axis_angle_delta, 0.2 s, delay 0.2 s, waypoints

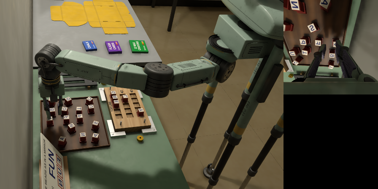R 872 -10 78, -1 -1 -100, 100 4 -1, 28. Base. Camera 881 838 879, -30 -71 -63, -95 28 14

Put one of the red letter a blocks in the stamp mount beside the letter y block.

position: 1.9 0.3 -0.7; rotation: 0.17 -0.97 0.20 0.9
base: 0.0 0.0 0.0
